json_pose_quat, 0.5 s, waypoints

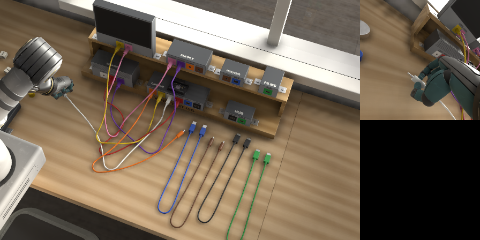R 427 0 819, 3 7 -100, 89 -45 0, 1, tips 15 29 89, 16 47 91, 5 38 53. Base. Camera -362 -688 2160, 53 19 -83, 39 -92 4
{"arm": {"position": [0.427, 0.000, 0.819], "rotation": [0.019, -0.851, -0.524, -0.031], "gripper": 0.001, "thumb": [0.015, 0.029, 0.089], "index": [0.016, 0.047, 0.091], "middle": [0.005, 0.038, 0.053]}, "base": [0.000, 0.000, 0.000]}

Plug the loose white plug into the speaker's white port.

{"arm": {"position": [0.432, -0.028, 0.831], "rotation": [-0.015, -0.939, -0.342, -0.007], "gripper": 0.000, "thumb": [0.017, 0.046, 0.079], "index": [0.019, 0.030, 0.079], "middle": [0.005, 0.038, 0.052]}}
